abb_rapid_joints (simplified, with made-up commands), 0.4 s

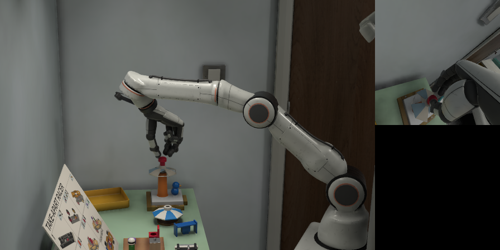R joints -11 44 45 -88 142 61, 701 -1 951, 0 1 -100, -38 -93 -1, 21, tips 23 50 173, 33 92 176, 9 92 176, -14 57 91, -30 56 83. Torso joints 345. Camera -198 1708 1581, 41 -87 -26, -90 -43 1
MoveAbsJ [-10.8,43.5,45.0,-87.7,142.4,60.9], v10, fine, tool0;
g_MoveTo 21.2;
Set_thumb [22.8,49.7,173.0];
Set_index [32.7,91.9,176.2];
Set_middle [8.6,92.4,175.6];
Set_ring [-14.1,57.4,91.4];
Set_little [-29.9,56.0,82.6];
Set_torso [344.7];

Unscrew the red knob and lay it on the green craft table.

MoveAbsJ [-10.7,43.9,46.8,-85.2,139.5,64.0], v50, fine, tool0;
g_MoveTo 40.0;
Set_thumb [20.9,34.4,177.1];
Set_index [33.7,96.9,178.2];
Set_middle [8.6,96.4,178.6];
Set_ring [-14.1,57.4,93.4];
Set_little [-29.9,55.0,84.6];
